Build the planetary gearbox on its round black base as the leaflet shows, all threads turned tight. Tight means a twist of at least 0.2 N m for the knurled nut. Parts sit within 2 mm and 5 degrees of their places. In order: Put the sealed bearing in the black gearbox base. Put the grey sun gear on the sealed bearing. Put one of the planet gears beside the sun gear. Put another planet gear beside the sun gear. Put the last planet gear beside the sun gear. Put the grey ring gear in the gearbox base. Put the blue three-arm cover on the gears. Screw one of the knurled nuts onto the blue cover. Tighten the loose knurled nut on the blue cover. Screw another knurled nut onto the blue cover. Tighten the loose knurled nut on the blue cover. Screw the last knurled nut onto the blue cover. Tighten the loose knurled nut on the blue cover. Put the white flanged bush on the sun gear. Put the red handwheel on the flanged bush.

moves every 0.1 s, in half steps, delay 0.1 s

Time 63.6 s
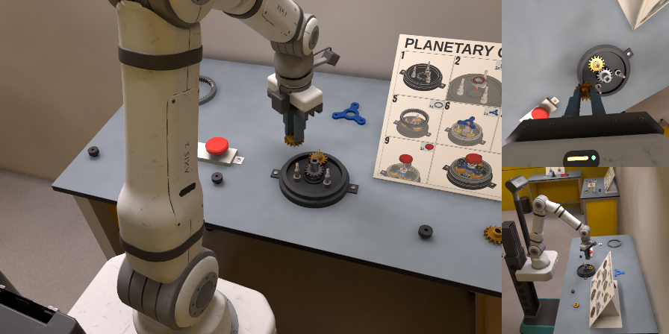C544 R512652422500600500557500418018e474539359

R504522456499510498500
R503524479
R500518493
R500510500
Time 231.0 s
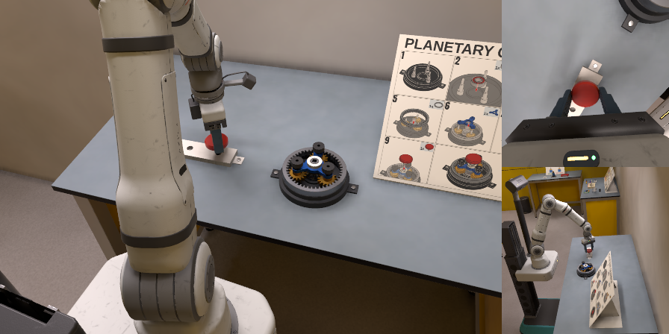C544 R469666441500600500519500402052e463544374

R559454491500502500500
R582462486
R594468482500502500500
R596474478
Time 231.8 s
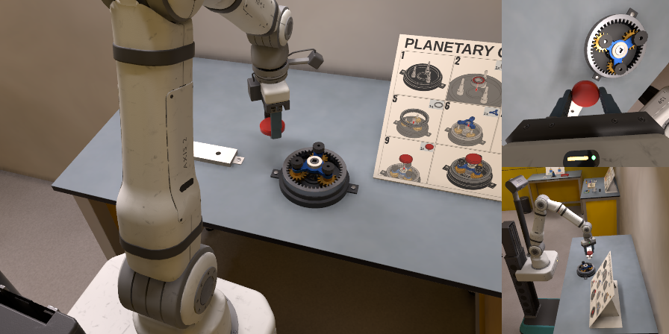C544 R503651431499600500518500402052e471540362

R576482441
R569490441499502498500
R549508455
R530524473
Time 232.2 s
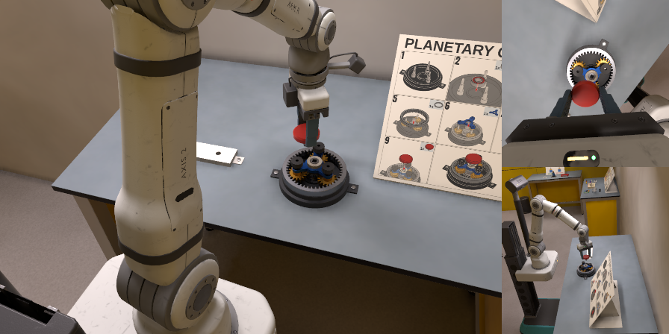C544 R519648418499600500516500401052e474538355

R514528488
R503522498
hold
hold
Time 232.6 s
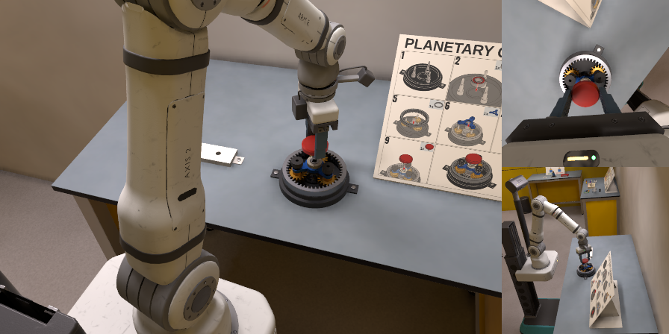C544 R522653416500600500516500401052e476539356

R500500500
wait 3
R502504499
R502508499500502500500
R500510500
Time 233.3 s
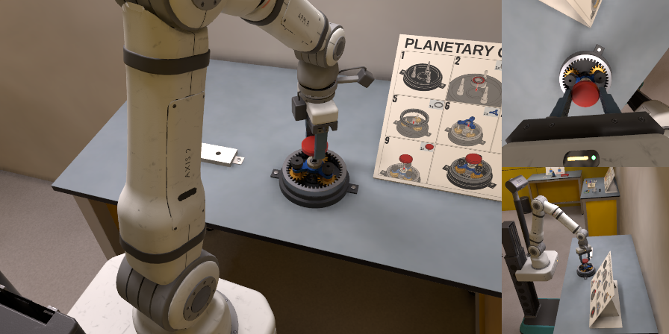C544 R522654416500600500516500401052e477539357

R500512500
R500512500
R500510500
R500508500
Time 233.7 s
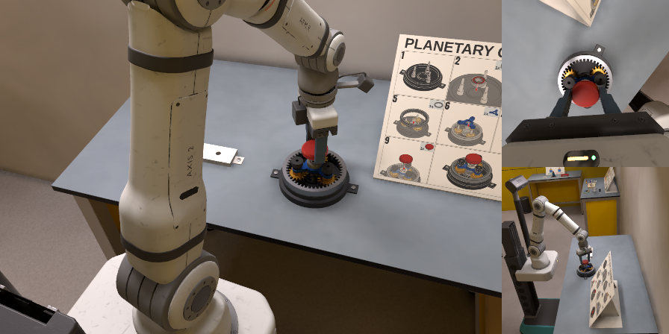C544 R522656416500600500515500401052e478540358

R500508500
hold
hold
R500502500500500500511
hold
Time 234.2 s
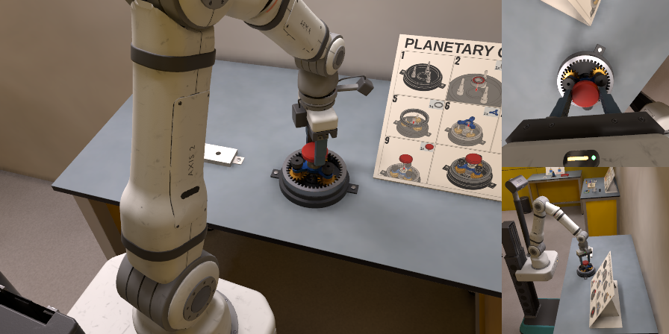C544 R522658416500600500515500401052e478540359

hold
hold
R499498498
R499486498
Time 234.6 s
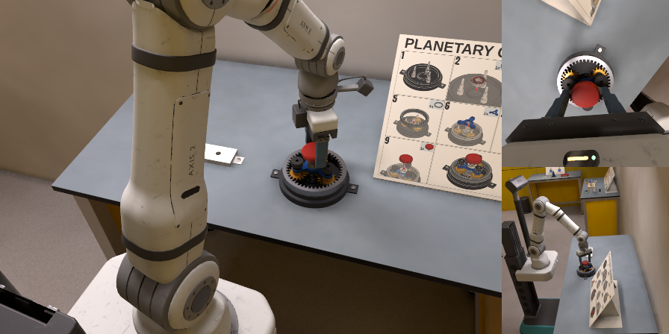C544 R522658416500600500515500401063e478540359

R500470500500500500540
R499452498502500499540
R496440493500500500538
R488428482
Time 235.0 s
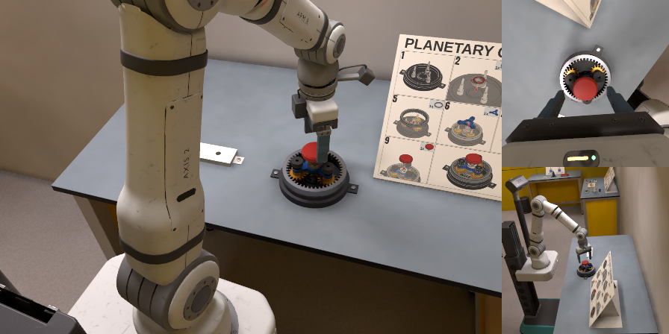C544 R521650415500600500515500401085e476539355

R478422471
R473430463
R471446461
R477464470
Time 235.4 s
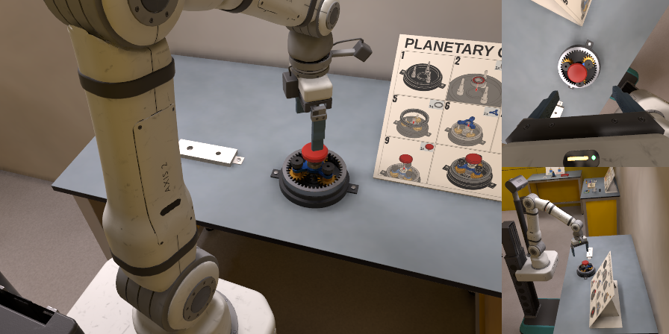C544 R517634409500600500515500401103e467536344

R484478480
R493490490
R498498497500500500500
R500500500
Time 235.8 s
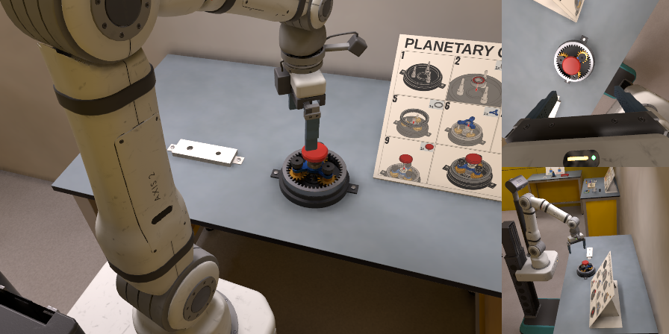C544 R514630405500600500515500401110e462535337

hold
hold
hold
hold
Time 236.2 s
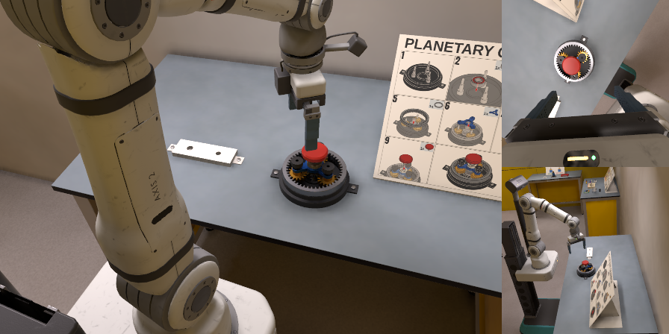C544 R514630405500600500515500401110e462535337

hold
hold
hold
hold
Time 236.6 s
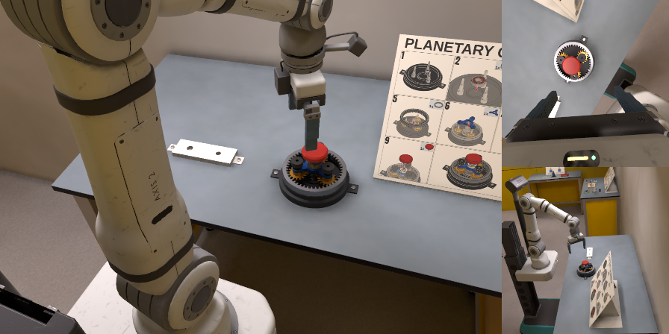C544 R514630405500600500515500401110e462535337

done
